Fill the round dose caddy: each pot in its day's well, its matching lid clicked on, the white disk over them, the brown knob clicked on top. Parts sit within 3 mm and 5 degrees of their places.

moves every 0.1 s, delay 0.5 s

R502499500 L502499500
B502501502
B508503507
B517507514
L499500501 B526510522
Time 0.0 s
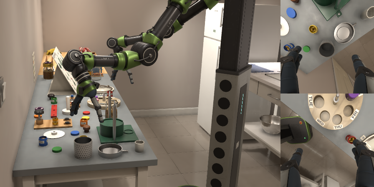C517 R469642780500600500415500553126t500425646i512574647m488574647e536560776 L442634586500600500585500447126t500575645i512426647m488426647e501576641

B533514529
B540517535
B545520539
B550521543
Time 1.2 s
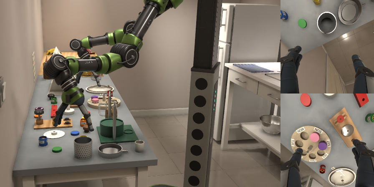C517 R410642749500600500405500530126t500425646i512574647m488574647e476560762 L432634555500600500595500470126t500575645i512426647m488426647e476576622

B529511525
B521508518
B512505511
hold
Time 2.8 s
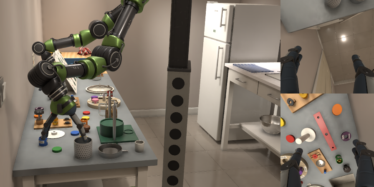C517 R374642718500600500401500513126t500425646i512574647m488574647e437560743 L430634531500600500599500487126t500575645i512426647m488426647e461576605

R497497501498496503500t500502500i500498500m500498500
R491495502496491506500t500511500i500489500m500489500
R485492503493484511500t500512500i500488500m500488500
R481489503492478514500t500511499i500489499m500489499
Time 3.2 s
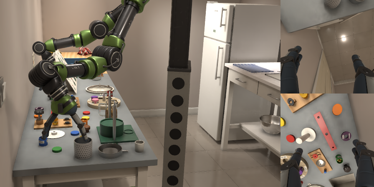C517 R375642718500600500401500513126t500425646i512574647m488574647e437560743 L430634531500600500599500487126t500575645i512426647m488426647e461576605

R480485501491473516500t500510499i500490499m500490499
R482483499492470517500t500511500i500489500m500489500
R487481496493468516500t500512500i500488500m500488500
R494481493494466515500t500513500i500487500m500487500
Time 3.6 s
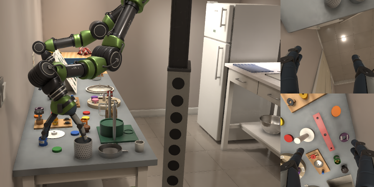C517 R372641718495600497400495506113t500434646i512564647m488564647e438561743 L430634531500600500599500487126t500575645i512426647m488426647e461576605

R500480489496465514500t500512500i500488500m500488500
R507481485498464512500t500512500i500488500m500488500
R513481481499464511500t500510500
R518482477500464509500t500502500i500498500m500498500
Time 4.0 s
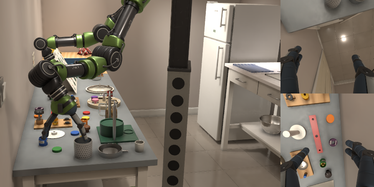C517 R365637718481597484405478477088t500447646i512552647m488551647e443567745 L430634531500600500599500487126t500575645i512426647m488426647e461576605

R524484474502463508500t500509498i500493499m500493499
R529485472503463507500t500501500i500499500m500499500
R534487470504463506500
R538488468505463505500t500497501
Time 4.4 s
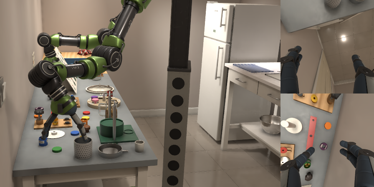C517 R366631713476593473425464445060t500461646i512538647m488538647e449572744 L430634531500600500599500487126t500575645i512426647m488426647e461576605

R543491467506463503500
R547492466507463502500
R552495466508463501500
R554496466509463501500
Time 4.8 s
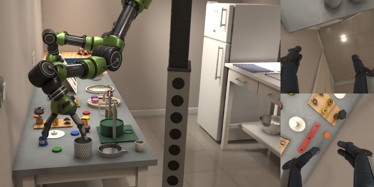C517 R373626704480592466455461420053t500465645i512535646m488535646e456577741 L430634531500600500599500487126t500575645i512426647m488426647e461576605

R556499467510464501500
R555501467510464501500
R554506467510464502500
R552509466510464503500
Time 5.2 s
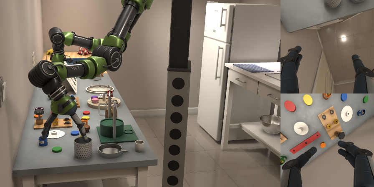C517 R386623693491594467491467406055t500463646i512536647m488536647e464581737 L430634531500600500599500487126t500575645i512426647m488426647e461576605

R550516466511464504500
R548522466511465504500
R545535467512466505500
R541547469511468505500
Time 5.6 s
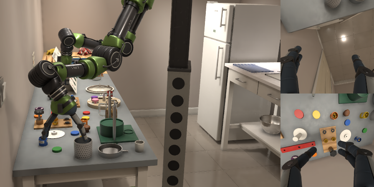C517 R403624682501597476529477407055t500463646i512536647m488536647e473583733 L430634531500600500599500487126t500575645i512426647m488426647e461576605

R532557474509474505500
R522561480506480504500
R513555488503488503500
R507544494501493502500
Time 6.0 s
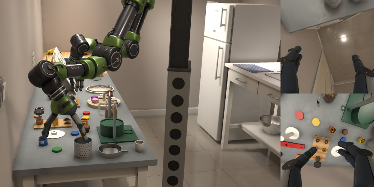C517 R418630671504599490562490422055t500463646i512536647m488536647e481585729 L430634531500600500599500487126t500575645i512426647m488426647e461576605

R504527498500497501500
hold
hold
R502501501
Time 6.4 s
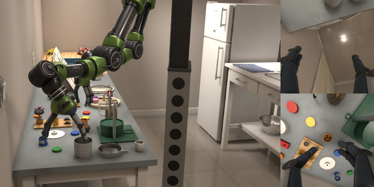C517 R425648663501600500580499440055t500463646i512536647m488536647e485585726 L430634531500600500599500487126t500575645i512426647m488426647e461576605

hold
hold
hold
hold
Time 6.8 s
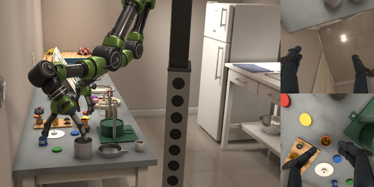C517 R426655663500600500581500442055t500463646i512536647m488536647e485585725 L430634531500600500599500487126t500575645i512426647m488426647e461576605

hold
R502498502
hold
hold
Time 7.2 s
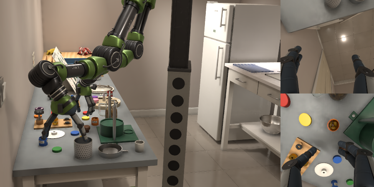C517 R426656663500600500581500442055t500463646i512536647m488536647e485585725 L430634531500600500599500487126t500575645i512426647m488426647e461576605

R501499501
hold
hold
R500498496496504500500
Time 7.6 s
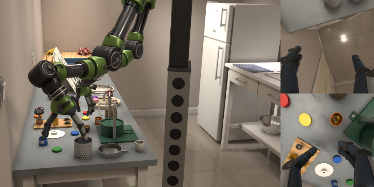C517 R426655663500600500581500442055t500463646i512536647m488536647e485585725 L430634531500600500599500487126t500575645i512426647m488426647e461576605

R499496490492509500500
R498492482486516500500
R496489476482521500500
R494487472479525500500
R493485471477528499500
R491483472477530499500
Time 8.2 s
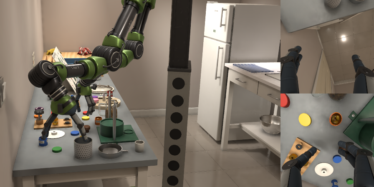C517 R426655662500600497579498439055t500463646i512536647m488536647e485585726 L430634531500600500599500487126t500575645i512426647m488426647e461576605

R491481474477531498500
R490481476478531497500
R489481479478532496500
R489482482479532495500
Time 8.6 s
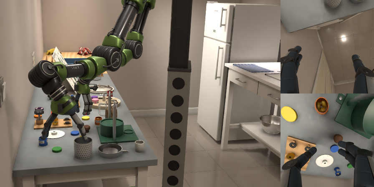C517 R424652654497598480566487426055t500463646i512536647m488536647e484584725 L430634531500600500599500487126t500575645i512426647m488426647e461576605

R489483486481533494500
R490484489482533494500
R490485493483534493500
R491487496484534492500
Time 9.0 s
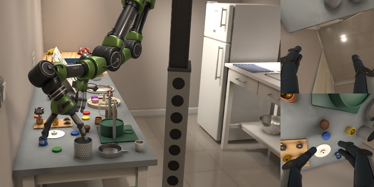C517 R420646644487589457534463414055t500463646i512536647m488536647e482584725 L430634531500600500599500487126t500575645i512426647m488426647e461576605

R491489499485534491500
R493491503486534490500
R495494506487535488500
R497497510489535487500
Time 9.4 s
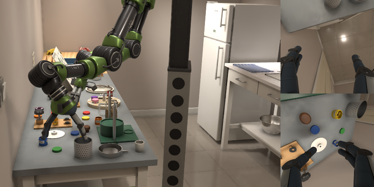C517 R417641640476581447505447416055t500463646i512536647m488536647e482584725 L430634531500600500599500487126t500575645i512426647m488426647e461576605

R499499512490535486500
R501503515492534486500
R504504517493534485500
R507507520494534484500
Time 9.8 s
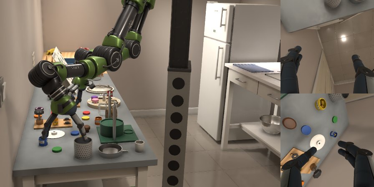C517 R413638640462575446466434433055t500463646i512536647m488536647e481584727 L430634531500600500599500487126t500575645i512426647m488426647e461576605

R510509522495534483500
R514512524497534482500
R517514525498533481500
R521515527500533480500
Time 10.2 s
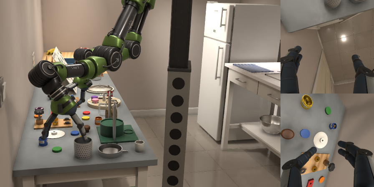C517 R413638644454576454436436458055t500463646i512536647m488536647e482585730 L430634531500600500599500487126t500575645i512426647m488426647e461576605

R524517528501532479500
R528517529503532478500
R531518529503531477500
R535519530505530477500
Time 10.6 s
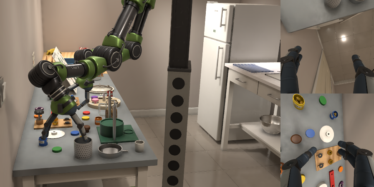C517 R416642651455583467415449489055t500463646i512536647m488536647e483587733 L430634531500600500599500487126t500575645i512426647m488426647e461576605

R537519530506530477500
R539519529507528477500
R538519526507526478500
R533519521506521481500
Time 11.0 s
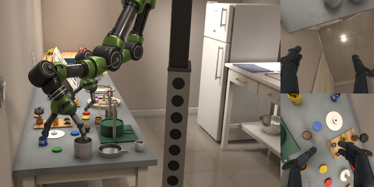C517 R424648660466592482407470519056t500463646i512536647m488536647e485589737 L430634531500600500599500487126t500575645i512426647m488426647e461576605

R526518516505515486500
R516513510503509491500
hold
hold
